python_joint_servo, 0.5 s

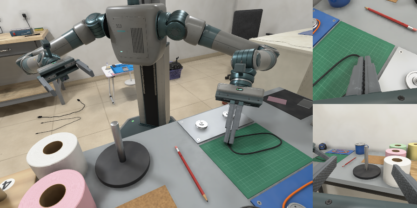R joints 58 46 -65 130 38 -22 -135, 571 13 166, 45 89 -7, 87 -45 -18, 123. L joints -24 69 29 126 -119 62 21, 533 522 19, 70 -6 -71, -9 -100 0, 2. Torso joints 554. Camera 954 469 391, -78 -33 -53, -35 93 -5
right.servo_j([1.009, 0.811, -1.128, 2.263, 0.659, -0.388, -2.361])
right.gripper.move(0.123)
left.servo_j([-0.417, 1.197, 0.514, 2.198, -2.079, 1.088, 0.370])
left.gripper.move(0.002)
torso.move(0.554)

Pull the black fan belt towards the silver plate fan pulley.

right.servo_j([1.079, 0.595, -1.155, 2.234, 0.612, -0.645, -2.322])
right.gripper.move(0.098)
left.servo_j([-0.185, 1.361, 0.163, 2.238, -2.184, 1.017, 0.634])
left.gripper.move(0.000)
torso.move(0.556)
